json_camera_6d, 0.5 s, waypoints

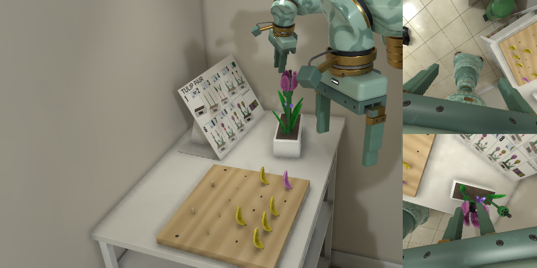R 258 -223 1380, 3 76 64, -26 -62 74, 25. L 230 10 670, 10 88 47, -33 -41 85, 110. Base. Camera 817, -10 -88 -47
{"right": {"position": [0.258, -0.223, 1.380], "rotation": [-0.966, 0.191, -0.176, -0.257, -0.616, 0.745], "gripper": 0.025}, "left": {"position": [0.230, 0.010, 0.670], "rotation": [-0.938, 0.240, -0.250, -0.332, -0.414, 0.848], "gripper": 0.110}, "base": [0.000, 0.000, 0.000]}

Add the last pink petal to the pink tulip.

{"right": {"position": [0.231, -0.043, 1.307], "rotation": [-0.682, 0.405, -0.609, -0.730, -0.429, 0.533], "gripper": 0.025}, "left": {"position": [0.230, 0.010, 0.670], "rotation": [-0.938, 0.241, -0.249, -0.332, -0.414, 0.848], "gripper": 0.110}, "base": [0.000, 0.000, 0.000]}
